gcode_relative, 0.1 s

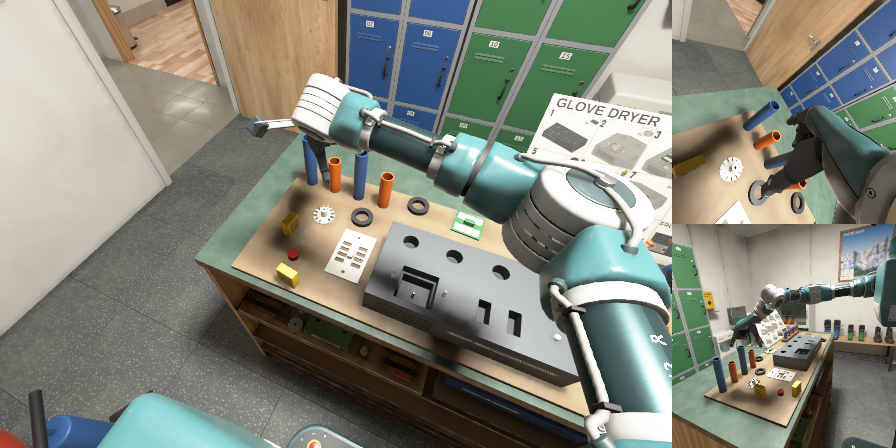R 583 259 202, 15 -4 -99, 86 50 12, 72, tips 15 -12 123, 15 106 124, 6 44 74, -10 40 66, -21 39 60. Base. Camera 124 30 621, 56 25 -79, 40 -92 0

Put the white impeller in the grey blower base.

G91 G1 X-1.9 Y-0.4 Z0.4 A0.7 B2.2 C-2.4 S71.8
